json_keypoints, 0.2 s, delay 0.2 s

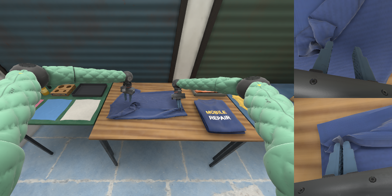R 784 -283 836, -70 -8 -71, -12 99 0, 4. L 823 168 892, -16 6 -99, 37 93 0, 36. Base. Head 0 41. Camera 150 1 1512, 75 0 -67, 0 -100 0
{"right": {"points": [868.4, -273.2, 920.9, 785.5, -295.0, 836.1, 782.6, -271.6, 836.1]}, "left": {"points": [841.5, 160.3, 1010.1, 833.2, 193.9, 891.8, 812.4, 141.8, 891.8]}, "base": [0.0, 0.0, 0.000], "head": [0.002, 0.719]}

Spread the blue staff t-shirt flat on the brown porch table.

{"right": {"points": [869.4, -274.2, 919.2, 786.2, -294.2, 834.5, 783.8, -274.3, 834.6]}, "left": {"points": [843.3, 159.4, 1008.9, 834.4, 193.0, 890.6, 813.6, 141.0, 890.7]}, "base": [0.0, 0.1, 0.000], "head": [0.002, 0.718]}
